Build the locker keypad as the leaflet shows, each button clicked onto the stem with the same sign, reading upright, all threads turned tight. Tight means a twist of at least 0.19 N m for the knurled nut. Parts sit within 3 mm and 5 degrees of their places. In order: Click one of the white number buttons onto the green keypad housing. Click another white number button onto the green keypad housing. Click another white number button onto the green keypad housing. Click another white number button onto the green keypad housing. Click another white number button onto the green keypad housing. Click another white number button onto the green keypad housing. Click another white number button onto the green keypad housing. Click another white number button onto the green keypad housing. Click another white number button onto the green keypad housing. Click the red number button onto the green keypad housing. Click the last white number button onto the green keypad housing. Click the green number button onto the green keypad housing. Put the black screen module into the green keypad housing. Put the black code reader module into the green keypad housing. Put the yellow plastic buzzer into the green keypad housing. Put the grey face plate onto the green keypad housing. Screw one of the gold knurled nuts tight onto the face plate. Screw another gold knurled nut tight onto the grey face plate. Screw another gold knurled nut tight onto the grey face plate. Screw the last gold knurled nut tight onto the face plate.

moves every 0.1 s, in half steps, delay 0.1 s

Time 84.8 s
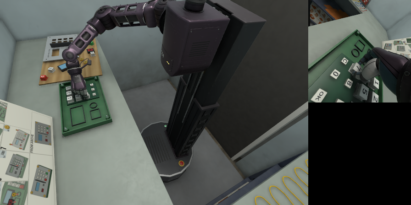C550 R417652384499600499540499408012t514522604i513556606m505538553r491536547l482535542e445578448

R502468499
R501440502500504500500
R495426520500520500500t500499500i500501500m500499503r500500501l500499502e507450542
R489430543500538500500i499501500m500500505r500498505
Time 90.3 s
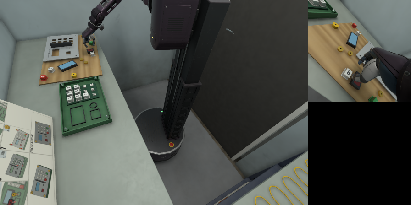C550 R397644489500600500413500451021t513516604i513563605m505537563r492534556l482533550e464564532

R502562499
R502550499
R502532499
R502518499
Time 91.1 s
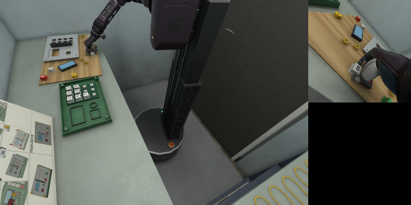C550 R397655489500600500412500452021t513516604i513563605m505537563r492534556l482533550e461570529

R502500499t500505500i500495500
hold
Rt500505500i500495500
Rt500504500i500495500
Rt500504500i500495500
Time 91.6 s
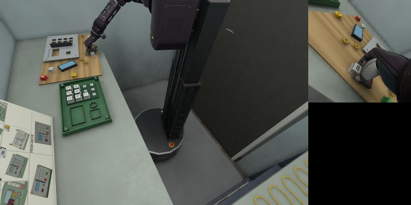C550 R397655489500600500412500452014t513521604i513558605m505537563r492534556l482533550e461570529

Ri500495500
Rt500504499i500495499m500500499r500500499
Rt501509498i502490497m500500497r500500497l500500498
R501494498t501515496i502485495l501500498
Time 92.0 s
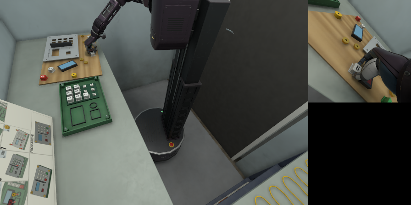C550 R397655489500600500412500452012t513522604i513555606m505537562r492534555l482533550e461570529

R501472498i502487495m500500497
R502442493t501516495i501486495m500500497r500500498l501501498
R505416474i502486496r500500498e517464516
R512408447m500500497r500500498l500500498e509466510
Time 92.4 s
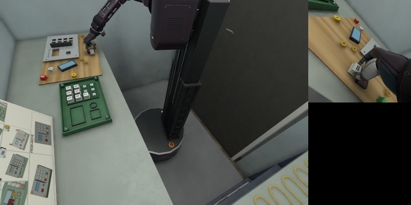C550 R398646488500600500412500452011t513523604i513555605m506537558r492534552l483534547e464566531

R517432410500502500500
R521468382t501514496m500500497r500500498l500500498
R523494365499504498500
R522500363
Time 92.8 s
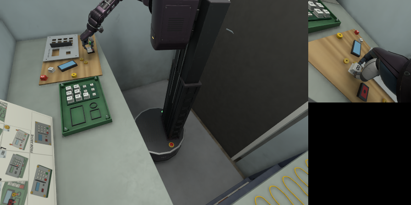C550 R401637467500600501411500454010t513523604i513555606m506537555r492534550l482534545e458565527

R523500365498502501500i502484495m500501498r500501498l500501498e434520433
R523498365498502501500
R525498364498504501500
R525498364
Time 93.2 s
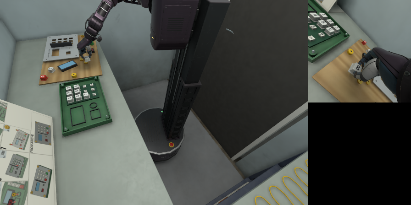C550 R405637442500600500410500455011t513523604i512555605m506538553r492535548l482535543e445570513

R525500364500504500500i503484495r500501499e441522394
R523500367
R525500364
R525500366500502500500
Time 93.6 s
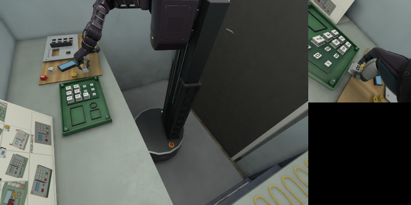C550 R409637419500600500410500457011t513523604i513555606m506538553r492535547l482535543e437573497

R525510373501504502500e478520377
R522522386
R515542425
R507554467498500501500
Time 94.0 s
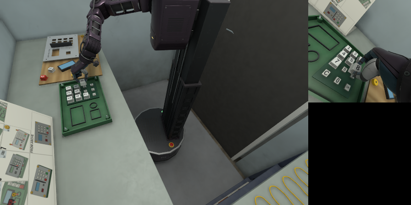C550 R413642394500600500409500459011t513523604i513555606m506538553r492535547l482535543e432579470

R503546497
R503526503
R502510499
hold
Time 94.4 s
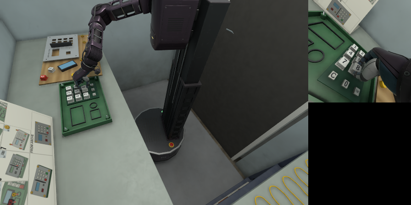C550 R413648394500600499409500459011t513523604i513555606m506538553r492535547l482535543e433584469

hold
R502500499
hold
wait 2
R502498501502504501500
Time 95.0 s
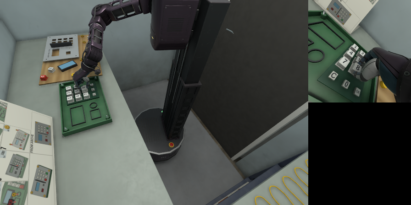C550 R413648394500600499409500459011t513523604i513555606m506538553r492535547l482535543e433584469

R504498501505508503500
R504500501
R504502499
R502506499
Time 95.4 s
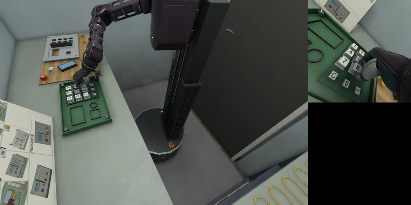C550 R413649394499600501408499462011t513523604i513555606m506538553r492535547l482535543e434584468

R502508499
R502512499
R501512498
R501514498
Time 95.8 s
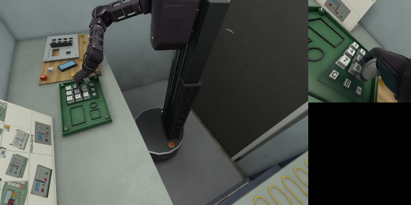C550 R413651394499600501407499462011t512523604i513555606m506538553r492535547l482535543e434586468

R502514499
R502512499
R502512499t503514497r499501500
hold
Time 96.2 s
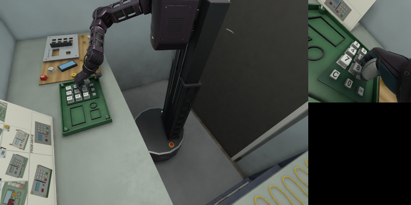C550 R413652394498600501408499462011t512523604i513555605m506538553r492536547l482535543e434587467

hold
R502504499t502511497i501488496e499496496
R502502499t500504499i500496499e497494497
R502498499t500499500i500501500
R502492499t500497500i501503500
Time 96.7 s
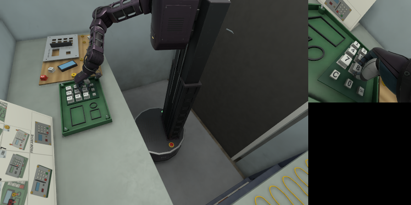C550 R413652394499600501408499462012t512522604i513556605m506538553r491536547l482535543e434586467

R502466499t500497500i500503500
R500440506500502500500i500502500
R492424538500508500500m500500501r500499501l500500501e486448539
R484430575500516500500i500501500m500499504r500499503l500500502e486428560
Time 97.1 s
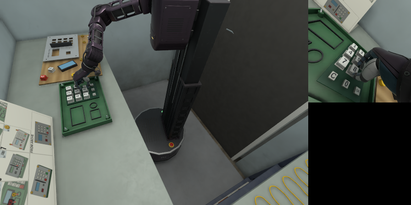C550 R413645395499600501407499463016t512519604i513559605m506538553r491536547l482535543e432581470

R473454611500524500500m500500505r500500503l500499502e491420581
R469480629500528500500m500500505r500500504l501498504e505444592
R470496637502528499500m500500505l500499503e518470601
R470500637502528499500l500500503e528486602
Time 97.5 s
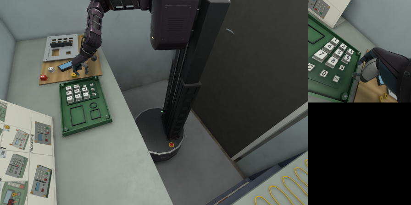C550 R407637416499600501402499478017t512519604i513560605m506537558r491535551l482533546e433569488

R469500635499528498500m500499503r500500502l500500502e537490602
R467498636500530500500e541486596
R467500636500530500500e546486591
R469498635500528500500r500499501l501500501
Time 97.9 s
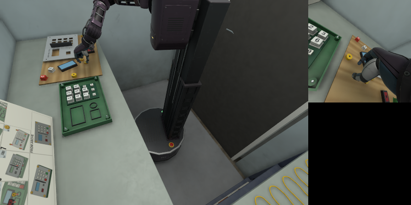C550 R401637443499600501400499497016t512519604i513560605m506536562r491535554l482533549e441567507

R470500637500528500500
R470498637502528499500
R469500633502528499500r500499501
R467500636500530500500
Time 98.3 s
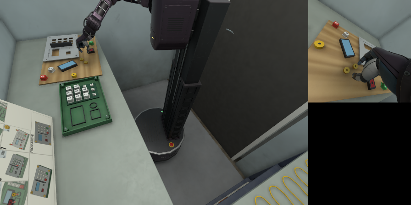C550 R395637470500600501401500516016t512519604i513560605m506536562r491534555l482533550e451566521

R469500633500528500500
R469498635500528500500
R469498633500528500500e530494525
R467498636501530502500e522490519
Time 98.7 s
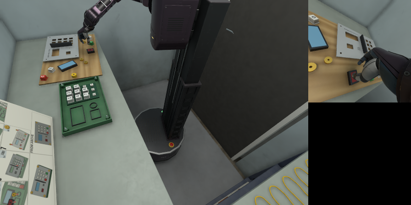C550 R389637496501600500406501534016t512519604i513560605m506536562r491534555l482533550e459565528

R467498636501530502500
R469498635501528502500
R469498635502528499500
R470498631502528499500
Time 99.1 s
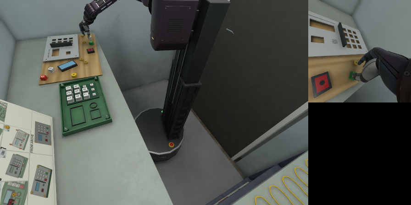C550 R382637523500600500414501551016t512519604i513560605m506536562r491534555l482533550e461565530

R474498609500524500500
R481498582501518502500
R489498549502510501500
R495498526502506501500
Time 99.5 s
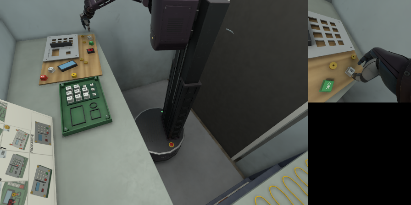C550 R378637543501600499423501564016t512519604i513560605m506536562r491534555l482533550e458567527

hold
R500498500
hold
hold
hold
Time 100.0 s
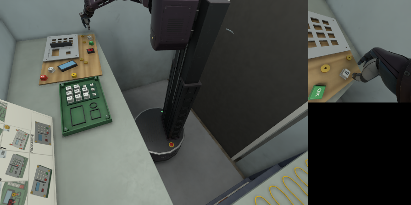C550 R377637546500600500424500565016t512519604i513560605m506536562r491534555l482533550e458567527

R501518498t500496500i499503500
R501538498
R499560498i500503500e478530475
R499566496e475534470
R499560498
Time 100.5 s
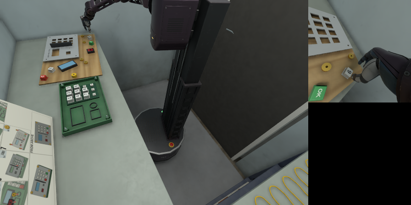C550 R376645546500600500424500565021t512516604i513563605m506536562r491534555l482533550e454572523

R501548498
R502530499
R503518497
R503506497
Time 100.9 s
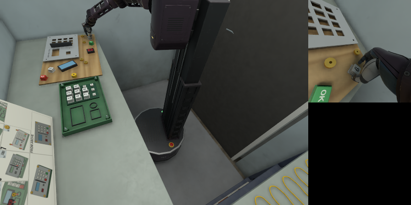C550 R376654546500600500424500565022t512515604i513563605m506536562r491534555l482533550e452577519

hold
hold
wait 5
Rt501505500i500495500
hold
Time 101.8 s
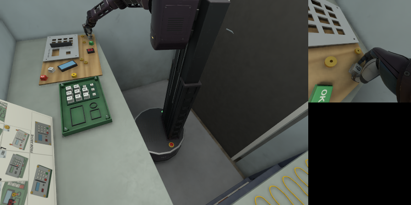C550 R376655546500600500424500565021t512516604i513562605m506536562r491534555l482533550e452577519

Rt501505500i500495500
Rt500504500i500495500
Rt500503500i500495500
Rt500503500i500494500
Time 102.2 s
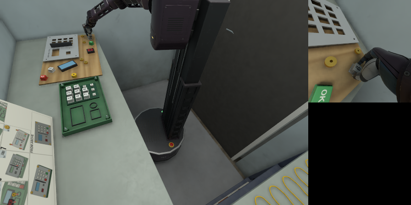C550 R376655546500600500424500565013t513521604i513557606m506536562r491534555l482533550e452577519

Ri500496499
Rt500508498i501491497m500500499r500500498l500500499
Rt501515496i502487495m500500497l500500498
Ri502487496r500500497
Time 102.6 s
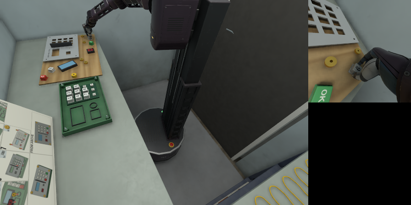C550 R376655546500600500424500565011t513522604i513554605m506536561r491534554l482533549e452577519

R504482499t501516496i502486496m500500497l501500498
R503456497m500500497r500500498l501500498
R507424488500494500500r500500498
R514406467500484500500m500500497r500500498l500500498
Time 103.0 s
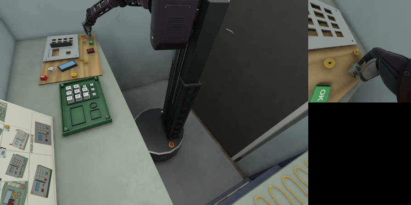C550 R376650546500600500424500565011t513523604i513555605m506537557r492534552l483533547e453575521

R524416437500468500500
R532448406500452500500m500500497r500500498l500500498
R539482385499442498500e540480531
R540496377499438498500e529486521
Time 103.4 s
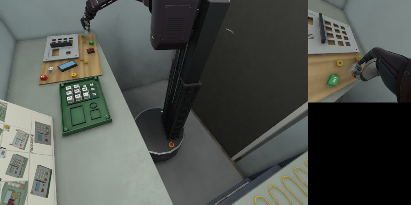C550 R382637530500600501409500541010t513523604i512555605m506537554r492533549l482533545e464565532

R542500374498438499500m500501499r500501498l500501499e518490514
R542500374498438501500
R542500376498438501500
R542500376499438498500
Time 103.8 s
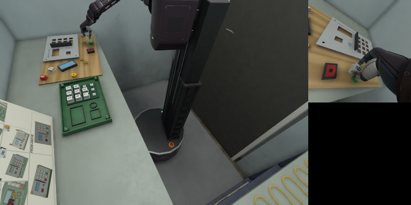C550 R389637506499600501400499501011t513523604i512555605m506537553r492534548l482534544e467564534

R542502376499436498500
R540502377498438499500
R542502374498436499500
R542500374499438498500e461494473
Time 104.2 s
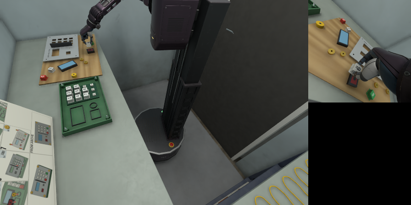C550 R396637486500600500406500466011t513523604i512555605m506537553r492534548l482534544e465564533

R540500377500438500500e458492470
R540500377500438500500e452490463
R542500376498438499500e448492456
R540498377499438498500e444494447
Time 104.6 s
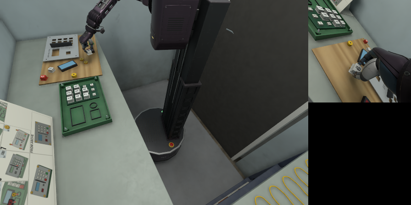C550 R404637460500600500432500427011t513523604i512555605m506537553r492534548l482534544e455562525

R540498377500440500500e438492434
R540500377500440500500
R536500392498446501500
R531498417498458499500
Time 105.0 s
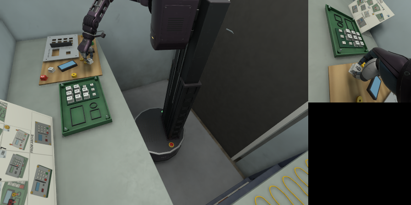C550 R411637439500600501461501408011t513523604i512555605m506537553r492534548l482534544e446561515

R521498448498474501500
R510498476500488500500
hold
hold
